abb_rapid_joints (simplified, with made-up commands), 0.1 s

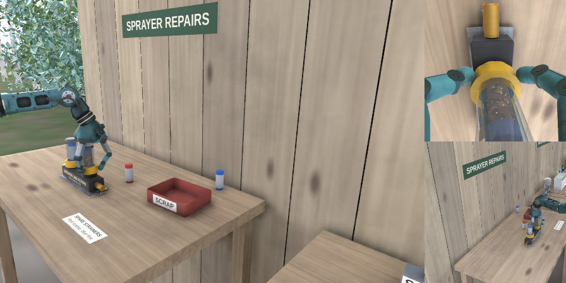R joints 27 23 72 -8 -62 -165, 494 -221 82, -9 8 -99, -76 64 12, 56, tips 0 -36 152, 31 18 152, -31 18 152. Torso joints 840. Base. Camera -90 -1108 452, 81 53 -27, 55 -83 2
MoveAbsJ [26.9,22.6,72.2,-7.8,-62.5,-165.4], v10, fine, tool0;
g_MoveTo 55.5;
Set_thumb [0.0,-36.5,151.7];
Set_index [31.4,18.1,152.2];
Set_middle [-30.7,17.7,152.1];
Set_torso [839.8];
Set_base [0.0,0.0,0.0];

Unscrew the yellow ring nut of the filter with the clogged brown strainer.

MoveAbsJ [26.3,21.5,76.4,-10.4,-64.5,-161.8], v200, fine, tool0;
g_MoveTo 58.1;
Set_thumb [0.0,-37.9,151.7];
Set_index [31.7,18.7,152.2];
Set_middle [-31.0,18.3,152.1];
